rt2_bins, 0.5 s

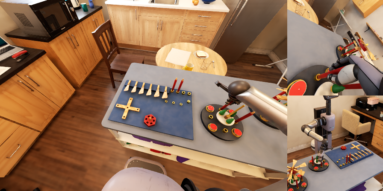R 538 -390 106, 0 -3 -100, 50 -87 2, 6, tips 13 29 104, 20 47 105, 5 48 106, -9 36 47. Base. Camera 122 14 607, 58 14 -81, 23 -97 0

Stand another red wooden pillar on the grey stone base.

0 127 128 119 128 128 128 255 128 128 128 128 128 128 128 128 128 128 128 128 128 128 128
